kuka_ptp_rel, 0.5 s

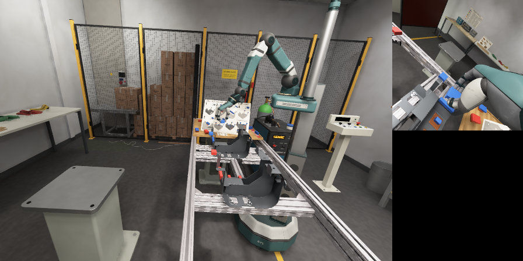R joints -39 39 124 -20 8, 435 328 200, -5 7 -100, 84 54 0, 23, tips 16 28 124, 21 65 125, 4 66 125. Torso joints 937. Base. Camera 103 1436 517, 41 -85 -34, -89 -45 5

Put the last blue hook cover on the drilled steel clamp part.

PTP_REL {A1 -0.36, A2 -0.50, A3 0.79, A4 -0.47, A5 0.20}
GRIP(8.0)
SET_thumb({thumb_x -1.3, thumb_y 0.8, thumb_z 0.2})
SET_base({forward 68.8, left -2.6, turn_left -4.47})
